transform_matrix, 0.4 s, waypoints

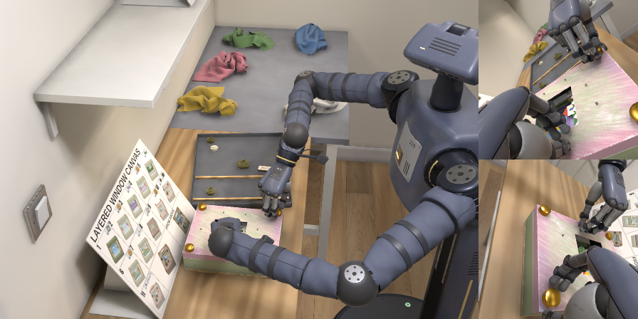R 442 -64 87, 1 -1 -100, 66 75 0, 31, tips 15 24 125, 24 69 125, 6 69 125, -10 41 59, -22 40 53. L 578 72 87, -2 -26 -96, 9 96 -26, 3, tips 15 -38 125, 24 -56 125, 6 -56 125, -10 -40 67, -22 -39 60. Base. Camera 624 1170 1165, -5 -81 -59, -100 7 -2
right matrix: -0.754 0.657 0.008 0.442 0.657 0.754 -0.008 -0.064 -0.011 -0.001 -1.000 0.087; gripper: 0.031; thumb: 0.015 0.024 0.125; index: 0.024 0.069 0.125; middle: 0.006 0.069 0.125; ring: -0.010 0.041 0.059; little: -0.022 0.040 0.053
left matrix: -0.996 0.092 -0.019 0.578 0.093 0.960 -0.263 0.072 -0.006 -0.264 -0.965 0.087; gripper: 0.003; thumb: 0.015 -0.038 0.125; index: 0.024 -0.056 0.125; middle: 0.006 -0.056 0.125; ring: -0.010 -0.040 0.067; little: -0.022 -0.039 0.060
base: 0.000 0.000 0.000

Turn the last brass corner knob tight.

right matrix: -0.990 0.144 -0.002 0.445 0.144 0.990 0.007 -0.063 0.003 0.006 -1.000 0.086; index: 0.023 0.070 0.125; middle: 0.006 0.070 0.126; ring: -0.010 0.040 0.065; little: -0.022 0.040 0.056
left matrix: -0.996 0.090 -0.028 0.578 0.094 0.962 -0.258 0.074 0.004 -0.259 -0.966 0.071; gripper: 0.022; thumb: 0.013 -0.019 0.127; index: 0.024 -0.057 0.125; little: -0.021 -0.039 0.060
